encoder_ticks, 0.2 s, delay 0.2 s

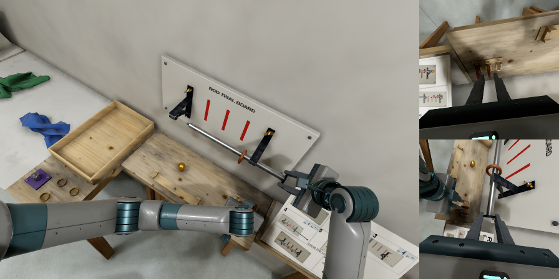R joints 45 28 -21 105 57 -94 118, 706 -188 319, 43 45 -78, 87 4 50, 33. L joints 38 -8 -58 79 -3 -89 61, 660 -129 90, 57 3 -82, -5 100 0, 27. Torso joints 909. Base. Camera 231 -115 951, 56 25 -79, 56 -82 14
2555,2369,1810,3238,2694,973,3392,33,2476,1954,1386,2951,2011,1033,2744,27,909,0,0,2048

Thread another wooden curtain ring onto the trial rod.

2555,2369,1809,3238,2695,973,3391,23,2479,1944,1391,2872,2006,1097,2750,27,909,0,0,2048
